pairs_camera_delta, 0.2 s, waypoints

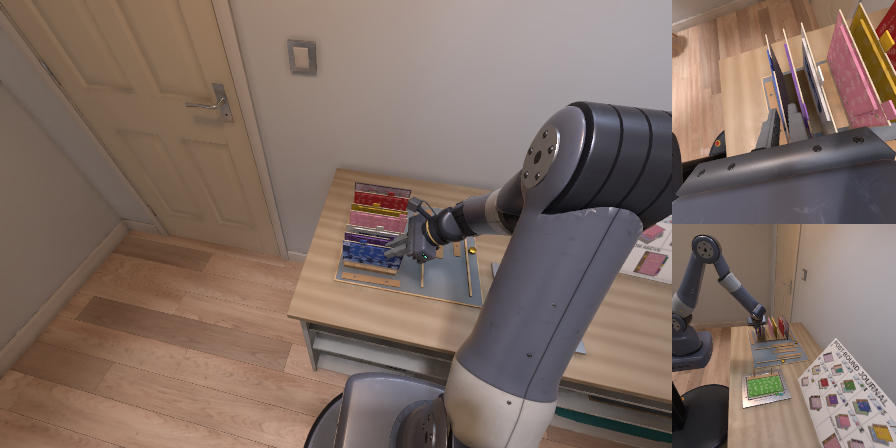R 140 67 733, -63 37 68, 20 -77 60, 15. Base. Camera 731, 0 -64 -77

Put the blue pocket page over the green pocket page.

position x=+0 y=+0 z=+1 rotation rx=+0.0 ry=+0.7 rz=+0.2 grip=-15 | base forward=+0 left=+0 turn_left=+0.0
